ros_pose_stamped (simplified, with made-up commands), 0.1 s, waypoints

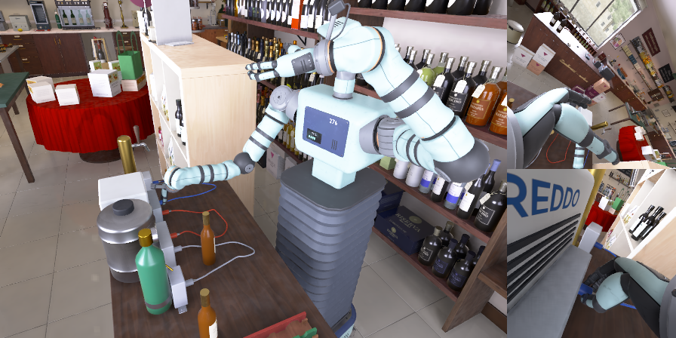R 507 -433 55, 29 -12 -95, -39 -92 0, 11, tips 10 28 103, 18 51 106, 2 51 106. L 422 93 699, -17 -99 -4, -90 14 42, 81, tips 13 10 103, 18 -89 104, 3 -89 105. Base. Camera 880 605 822, -55 -67 -50, -78 63 2
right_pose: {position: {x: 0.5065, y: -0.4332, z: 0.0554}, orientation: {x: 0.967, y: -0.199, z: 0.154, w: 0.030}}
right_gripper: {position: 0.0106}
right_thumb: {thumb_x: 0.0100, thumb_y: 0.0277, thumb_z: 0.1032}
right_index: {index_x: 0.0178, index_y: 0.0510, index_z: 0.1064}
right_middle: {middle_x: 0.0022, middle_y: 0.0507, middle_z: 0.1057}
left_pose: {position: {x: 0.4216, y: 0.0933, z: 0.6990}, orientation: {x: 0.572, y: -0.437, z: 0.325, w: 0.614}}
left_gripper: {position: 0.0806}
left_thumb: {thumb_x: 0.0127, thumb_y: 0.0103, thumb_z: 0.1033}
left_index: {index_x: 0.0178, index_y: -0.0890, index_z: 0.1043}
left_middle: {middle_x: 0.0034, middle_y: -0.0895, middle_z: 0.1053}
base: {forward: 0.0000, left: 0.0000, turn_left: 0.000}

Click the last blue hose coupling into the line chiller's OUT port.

right_pose: {position: {x: 0.5107, y: -0.4331, z: 0.0551}, orientation: {x: 0.967, y: -0.197, z: 0.157, w: 0.028}}
right_gripper: {position: 0.0000}
right_thumb: {thumb_x: 0.0149, thumb_y: 0.0467, thumb_z: 0.0957}
right_index: {index_x: 0.0162, index_y: 0.0321, index_z: 0.0988}
right_middle: {middle_x: 0.0036, middle_y: 0.0413, middle_z: 0.1017}
left_pose: {position: {x: 0.4248, y: 0.0937, z: 0.6980}, orientation: {x: 0.573, y: -0.437, z: 0.324, w: 0.613}}
base: {forward: 0.0003, left: 0.0000, turn_left: 0.000}
